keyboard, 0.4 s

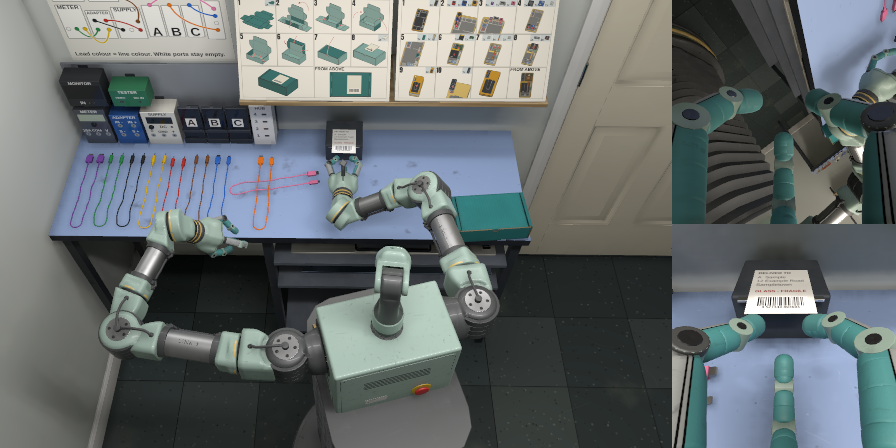R 8 1540 1304, 4 21 98, 86 49 -14, 36, tips 0 -26 147, 22 13 147, -22 13 147. L -291 1457 960, 51 79 34, -15 -30 94, 40, tips 0 28 147, 24 -14 147, -24 -14 146. Base. Camera 2421, -1 82 57, 100 1 0

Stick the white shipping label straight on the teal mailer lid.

R> a1 f3 w28 x1
